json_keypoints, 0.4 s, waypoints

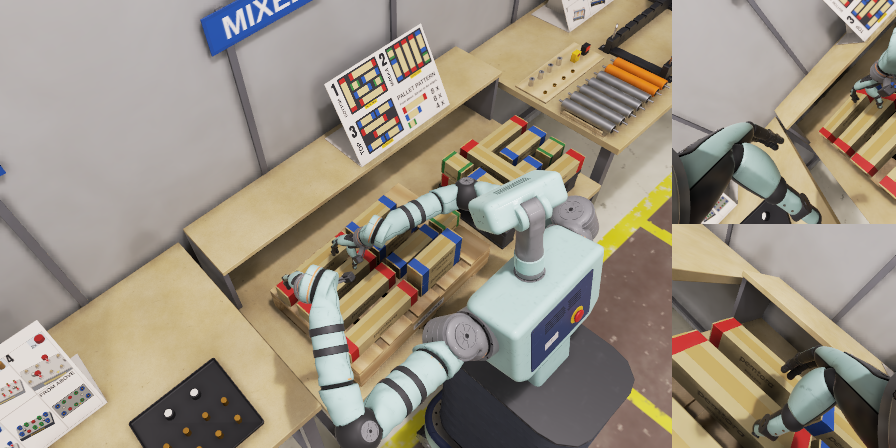R 550 161 233, -2 20 -98, 99 10 0, 66, tips 13 0 105, 18 79 106, 3 78 106. L 396 400 495, 0 0 -100, -100 0 0, 81, tips 13 10 103, 18 -89 104, 3 -90 105. Base. Camera -234 722 1674, 50 -35 -80, -67 -74 -9
{"right": {"points": [552.8, 137.2, 350.5, 507.9, 156.3, 232.8, 592.9, 165.1, 232.8], "thumb": [13.1, 0.2, 104.7], "index": [17.8, 78.5, 105.7], "middle": [3.4, 78.1, 105.5]}, "left": {"points": [396.5, 399.7, 615.0, 346.1, 399.9, 495.1, 446.7, 400.0, 494.9], "thumb": [12.7, 10.3, 103.3], "index": [17.8, -89.1, 104.3], "middle": [3.4, -89.5, 105.2]}, "base": [0.0, 0.0, 0.000]}

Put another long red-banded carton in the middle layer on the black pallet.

{"right": {"points": [549.4, 175.0, 309.2, 506.3, 198.5, 191.6, 592.0, 201.2, 192.0], "thumb": [12.9, 0.4, 104.8], "middle": [3.4, 77.9, 105.5]}, "left": {"points": [396.6, 399.7, 615.0, 346.2, 399.8, 495.1, 446.8, 399.9, 494.9]}, "base": [0.1, -0.4, 0.000]}
